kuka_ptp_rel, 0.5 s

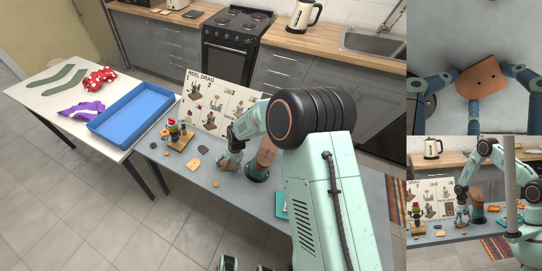R joints -22 46 98 -6 28 -20, 458 197 775, 1 0 -100, 68 73 0, 67, tips 0 -36 147, 46 26 147, -32 17 147. Torso joints 275. Base. Camera 44 228 1517, 59 15 -79, 25 -97 0

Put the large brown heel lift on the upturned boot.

PTP_REL {A1 -0.12, A2 -4.03, A3 1.56, A4 0.35, A5 2.20, A6 -0.06}
GRIP(53.0)
